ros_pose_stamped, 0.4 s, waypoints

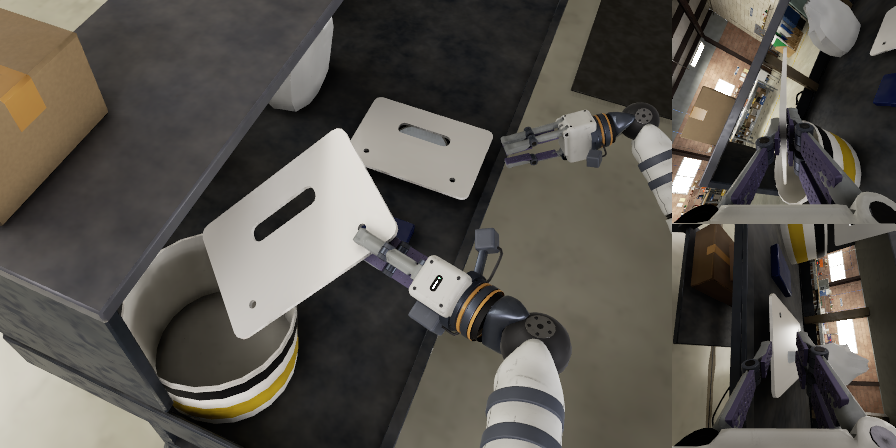R 430 -513 70, 83 49 -27, 34 -5 94, 30. L 548 -47 326, 92 -34 -21, -34 -39 -85, 6. Camera 419 351 962, 23 -52 -82, -91 -41 1
right_pose: {position: {x: 0.4295, y: -0.5133, z: 0.0703}, orientation: {x: 0.469, y: 0.645, z: 0.553, w: 0.242}}
right_gripper: {position: 0.0302}
left_pose: {position: {x: 0.5485, y: -0.0474, z: 0.3264}, orientation: {x: -0.593, y: 0.506, z: -0.588, w: 0.217}}
left_gripper: {position: 0.0058}

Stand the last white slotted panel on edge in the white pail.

right_pose: {position: {x: 0.4303, y: -0.5143, z: 0.0578}, orientation: {x: 0.445, y: 0.660, z: 0.550, w: 0.253}}
left_pose: {position: {x: 0.5482, y: -0.0469, z: 0.3285}, orientation: {x: -0.590, y: 0.505, z: -0.591, w: 0.220}}
left_gripper: {position: 0.0000}
